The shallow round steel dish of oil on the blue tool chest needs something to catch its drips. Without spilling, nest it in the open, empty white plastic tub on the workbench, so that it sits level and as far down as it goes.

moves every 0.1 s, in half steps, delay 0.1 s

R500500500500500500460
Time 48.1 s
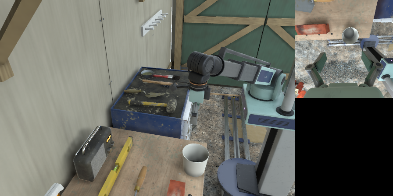C532 R543634426500600500528500596096e560587442

R499502506500500500460
R497502519500500500460
R491506544500500500460
R484510572
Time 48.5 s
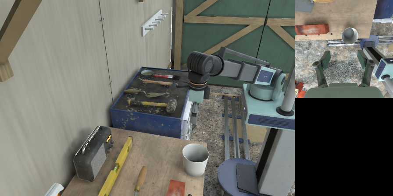C532 R543634428500600500528500596065e560587443

R479514601
R474518622
R473520637
R472522643
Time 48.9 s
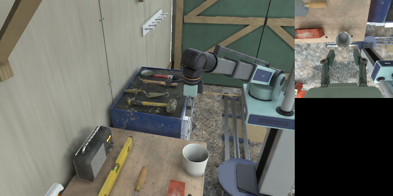C532 R540636444500600500528500596054e558589455

R470522645
R470522645
R470520645
R470520645
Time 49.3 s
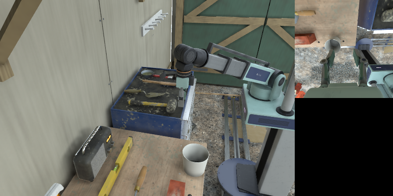C532 R535640467500600499528500596054e556592476

R470522645
R470522645
R470522645
R470522645
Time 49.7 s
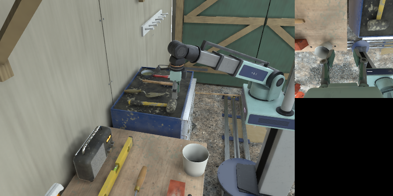C532 R531643490500600499528501596054e552596496

R470522645
R470520645
R472520645
R472520645
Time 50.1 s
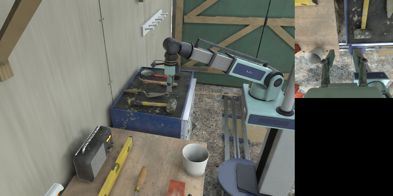C532 R526647513500600499528501596054e549599516

R470520645
R470522645
R470522645
R470522645
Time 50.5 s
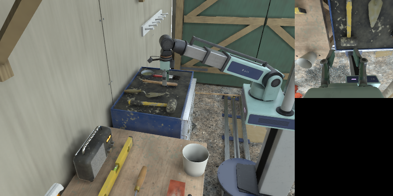C532 R522650536500600499528501596054e545602536

R470520645
R470520645
R471520647
R471522647
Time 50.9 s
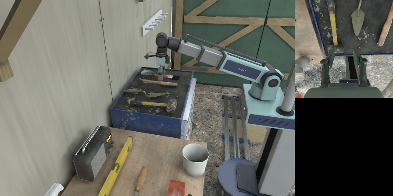C532 R517653559500600499528501596054e541604555

R470522645
R470522645
R470522645
R470522645
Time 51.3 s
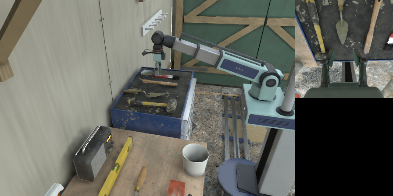C532 R512657583500600499528501596054e536607575

R470520645
R470520645
R470520645
R470522645
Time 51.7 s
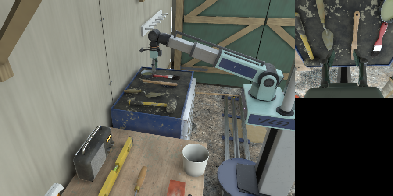C532 R508660606500600499528500596054e531610595

R472522645
R472524645
R470528645
R470534645
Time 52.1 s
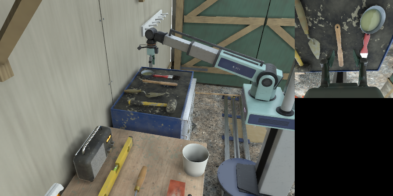C532 R503664629500600500528500596054e526612616

R472542641
R473552637
R476564620
R481574599
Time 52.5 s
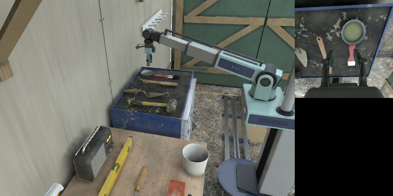C532 R499671651500600500528500596054e521618637

R486574569
R493562542
R497542519
R499522506
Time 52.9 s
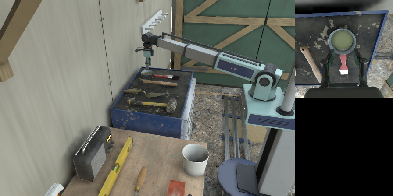C532 R497682662500600500528500596054e518627649

hold
hold
hold
hold
R497508496
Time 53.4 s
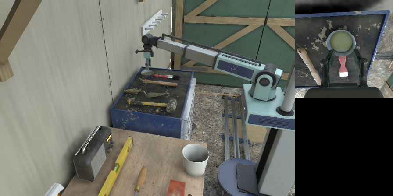C532 R497683663500600500528500596054e518630649

R493520495
R488540492
R486556488
R490564490
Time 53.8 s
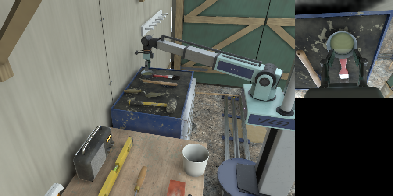C532 R496687662500600500528500596054e517632649

R493564493
R498554498
R500538500
R500524500
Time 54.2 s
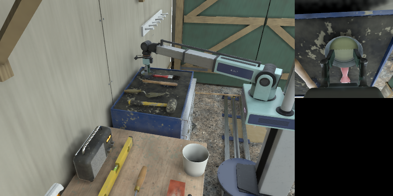C532 R495697661500600500528500596054e516641648

hold
hold
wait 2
R500502500500500500515
R500506500
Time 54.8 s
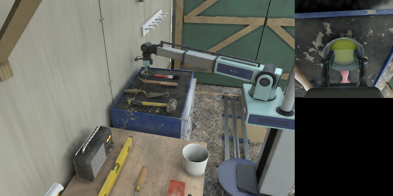C532 R495699661500600500528500596054e516643648

hold
hold
hold
hold
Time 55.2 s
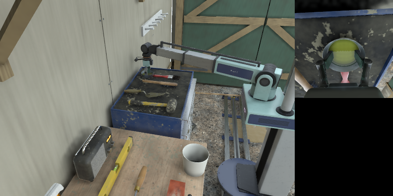C532 R495700661500600500528500596067e516644648

hold
hold
R500494500
R500488500
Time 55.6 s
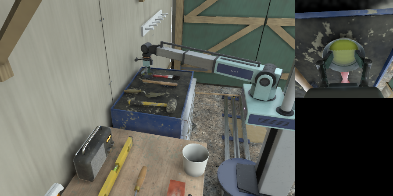C532 R495700661500600500528500596067e516644648

R500476500
R500466500
R500458500
R500456500
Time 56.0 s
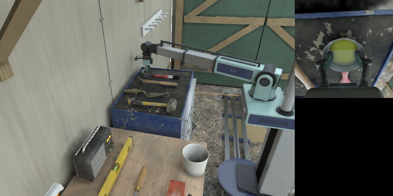C532 R495697661500600500528500596067e516642648

R500462500
R500472500
R500484500
hold
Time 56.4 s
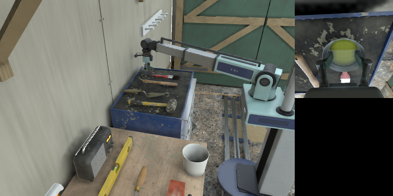C532 R495691661500600500528500596067e516636648

hold
hold
R502490498
R501480496
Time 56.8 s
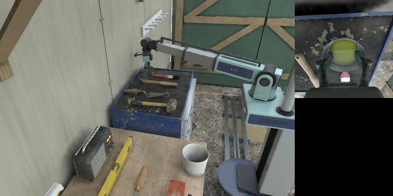C532 R495690661500600500528500596067e516635648

R504464489
R506452477
R513446455
R519446432
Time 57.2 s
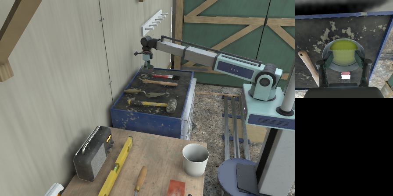C532 R495686659500600500528500596067e516632646

R526456404
R531466383
R536478366
R538488357
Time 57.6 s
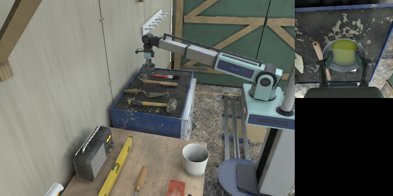C532 R498678646500600500528500596067e520625634

R538494353
R537498351
R540498353
R540500353
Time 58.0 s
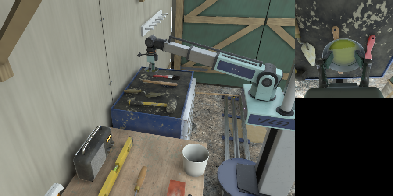C532 R504677623500600500528500596067e526624613

R540500353
R539500351
R539500351
R539500351
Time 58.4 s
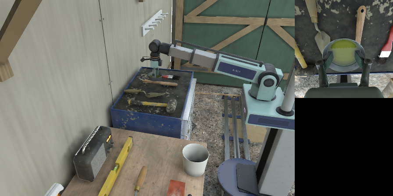C532 R510677600500600500528500596067e533625592

R540500353
R540498353
R540498353
R539498351
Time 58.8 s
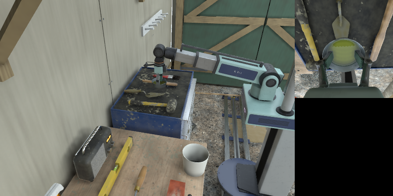C532 R516677576500600501528500596067e540625571

R539500351
R540500353
R540500353
R540500353
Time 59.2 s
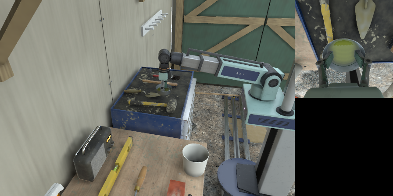C532 R522677552500600501528500596067e546625551

R539500351
R539500351
R540500353
R540500353
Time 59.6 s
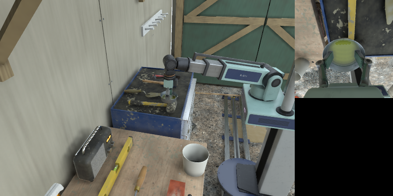C532 R528677529500600501528499596067e552625531

R540498353
R539498351
R539498351
R539500351
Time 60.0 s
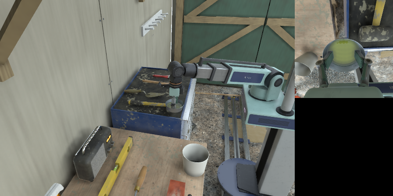C532 R534677505500600501528499596067e557625512

R540500353
R540500353
R540500353
R539500351
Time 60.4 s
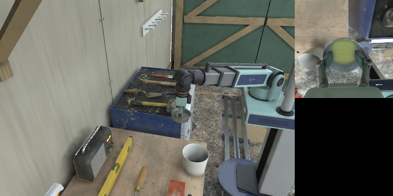C532 R540677482500600501528499596067e562625492

R539502351
R538506353
R537512362
R533516373
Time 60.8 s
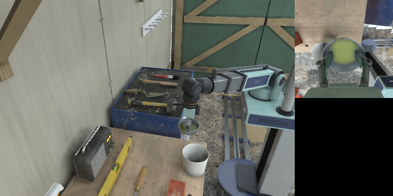C532 R546677458500600501528500596067e566625471

R528524394
R522530417
R515532447
R509526470
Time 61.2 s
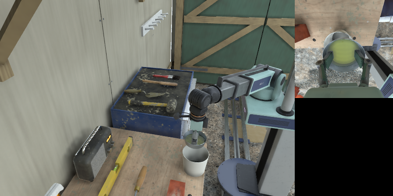C532 R550681440500600500528500596067e569628455

R504518487
hold
R500504498
hold
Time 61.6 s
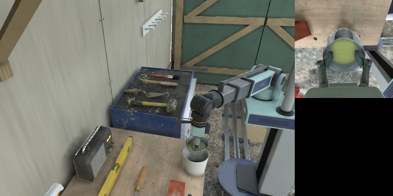C532 R551684436500600500528500596067e570631452

hold
R500506500
R500516502
R500534502
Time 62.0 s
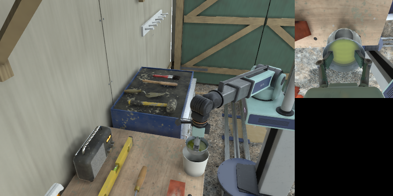C532 R551685436500600500528500596067e570631452

R498552502
R498574500
R500592500
R500598500
